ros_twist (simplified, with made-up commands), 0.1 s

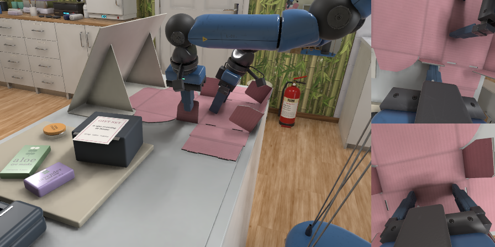R 559 50 19, 35 -1 -94, -3 -100 0, 94. L 613 205 62, -1 -31 -95, -100 3 0, 0. Base. Camera 378 936 381, 28 -85 -44, -94 -33 3

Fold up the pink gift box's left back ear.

right_twist: {linear: {x: 0.000, y: 0.000, z: 0.000}, angular: {x: 0.00, y: 0.00, z: 0.00}}
right_gripper: {position: 0.094}
left_twist: {linear: {x: -0.005, y: -0.112, z: -0.059}, angular: {x: 0.00, y: 0.00, z: 0.00}}
left_gripper: {position: 0.000}
cmd_vel: {linear: {x: 0.000, y: 0.000}, angular: {z: 0.00}}
